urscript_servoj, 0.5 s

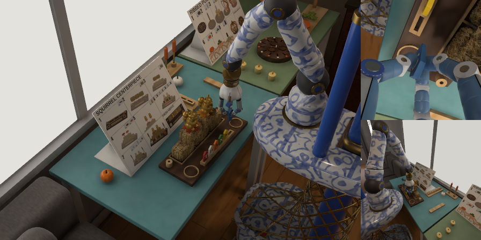R joints -41 23 -29 140 29 26 -6, 331 74 124, -5 1 -100, 99 -12 -5, 3, tips 0 -12 146, 6 5 144, -6 5 145. Torso joints 563. Base. Camera -210 1245 1320, 40 -60 -70, -83 -55 -1
servoj([-0.7208, 0.3951, -0.5138, 2.4463, 0.5005, 0.4482, -0.1068])
rq_move(250)
set_thumb([0.000, -0.012, 0.146])
set_index([0.006, 0.005, 0.144])
set_middle([-0.006, 0.005, 0.145])
set_torso([0.563])
set_base([0.000, 0.000, 0.0000])

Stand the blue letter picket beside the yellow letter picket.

servoj([-0.6424, 0.4895, -0.3353, 2.4640, 0.6394, 0.3271, -0.2173])
rq_move(255)
set_thumb([0.000, 0.001, 0.139])
set_index([-0.006, -0.003, 0.136])
set_middle([0.007, -0.004, 0.136])
set_base([0.000, 0.000, -0.0001])
